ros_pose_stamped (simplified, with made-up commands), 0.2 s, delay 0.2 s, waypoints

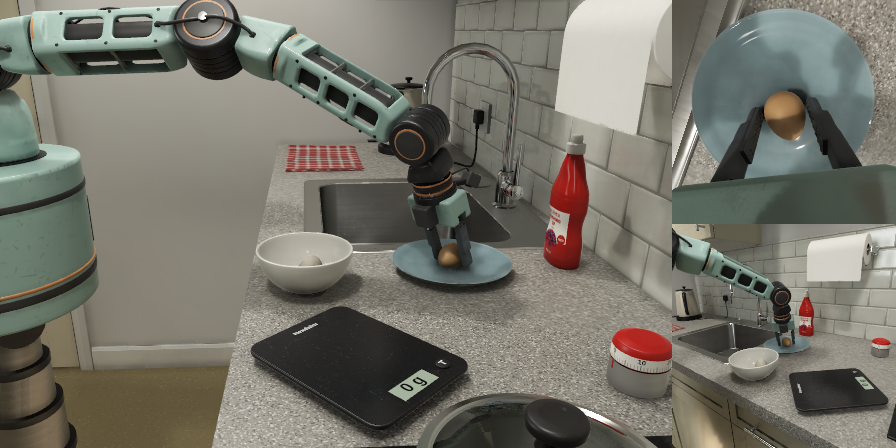R 498 -664 18, 30 -14 -94, -13 -99 11, 50. Camera -300 -1117 387, 70 63 -32, 67 -74 0
pose: {position: {x: 0.4983, y: -0.6638, z: 0.0176}, orientation: {x: 0.984, y: -0.059, z: 0.154, w: 0.063}}
gripper: {position: 0.0501}

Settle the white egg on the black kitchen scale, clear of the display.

pose: {position: {x: 0.4978, y: -0.6647, z: 0.0192}, orientation: {x: 0.984, y: -0.059, z: 0.154, w: 0.063}}
gripper: {position: 0.0531}
